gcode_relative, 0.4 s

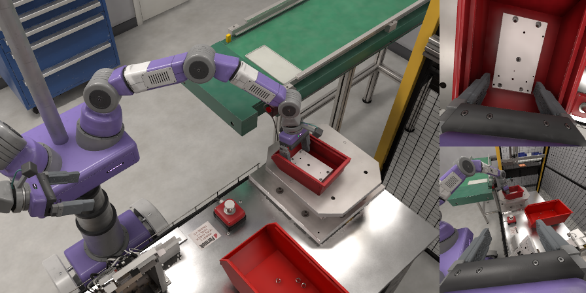R 408 -84 483, 17 87 -46, 99 -13 11, 94. L 488 597 145, 23 4 -97, 14 -99 -1, 92. Camera 1116 -208 1378, -51 39 -76, 63 78 -3

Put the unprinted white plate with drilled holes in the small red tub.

T2 G91 G1 X-0.5 Y0.1 Z6.8 A0.0 B0.0 C0.0 S81.8
